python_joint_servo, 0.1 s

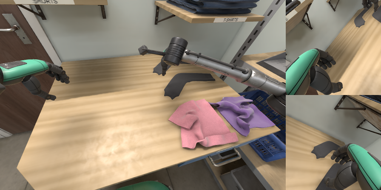R joints 83 54 -72 114 29 -88 79, 599 -231 931, 27 -12 -96, 87 -40 29, 51, tips 15 14 124, 21 79 125, 4 80 125, -13 80 122, -27 82 110. L joints 30 41 1 135 55 -86 10, 479 190 974, 23 -13 -96, -85 46 -26, 51, tips 15 -14 125, 21 -80 126, 4 -80 126, -13 -80 122, -28 -82 110. Torso joints 187. Base. Head -12 36. Camera 169 -18 1231, 66 -17 -73, -20 -98 4
right.servo_j([1.455, 0.942, -1.250, 1.996, 0.500, -1.544, 1.387])
right.gripper.move(0.051)
right.move_thumb(0.015, 0.014, 0.124)
right.move_index(0.021, 0.079, 0.125)
right.move_middle(0.004, 0.080, 0.125)
right.move_ring(-0.013, 0.080, 0.122)
right.move_little(-0.027, 0.082, 0.110)
left.servo_j([0.526, 0.716, 0.009, 2.357, 0.956, -1.505, 0.175])
left.gripper.move(0.051)
left.move_thumb(0.015, -0.014, 0.125)
left.move_index(0.021, -0.080, 0.126)
left.move_middle(0.004, -0.080, 0.126)
left.move_ring(-0.013, -0.080, 0.122)
left.move_little(-0.028, -0.082, 0.110)
torso.move(0.187)
base.move(0.000, 0.000, 0.000)
head.move(-0.211, 0.630)

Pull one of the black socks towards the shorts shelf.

right.servo_j([1.443, 0.848, -1.252, 1.789, 0.501, -1.484, 1.352])
right.move_index(0.021, 0.080, 0.125)
right.move_little(-0.027, 0.082, 0.109)
left.move_middle(0.004, -0.079, 0.126)
